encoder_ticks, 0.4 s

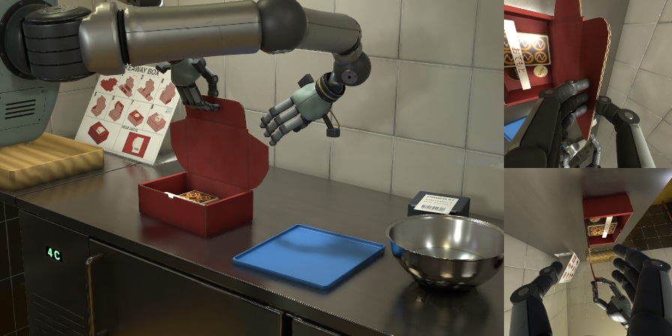R joints 97 42 -109 62 -55 55 -52, 659 -223 241, -1 74 -67, -100 4 5, 79, tips 0 -50 145, 23 46 146, 0 47 147, -23 46 146. L joints 116 12 -115 99 -58 -13 -5, 647 -5 275, 58 -10 -81, 81 1 58, 0, tips 0 11 146, 23 -7 146, 0 -7 146, -23 -7 146. Torso joints 820. Base. Camera -647 -1256 632, 73 63 -28, 65 -76 0
3156,2528,806,2749,1425,2677,1456,79,0,-50,145,23,46,146,0,47,147,-23,46,146,3373,2186,734,3172,1389,1905,1990,0,0,11,146,23,-7,146,0,-7,146,-23,-7,146,820,0,0,2048

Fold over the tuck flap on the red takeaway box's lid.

3154,2523,803,2741,1426,2682,1454,61,0,-38,145,23,38,146,0,40,147,-23,38,146,3353,2159,677,3291,1393,1621,2109,0,0,-1,140,23,-1,145,0,-2,145,-23,-5,145,820,0,0,2048
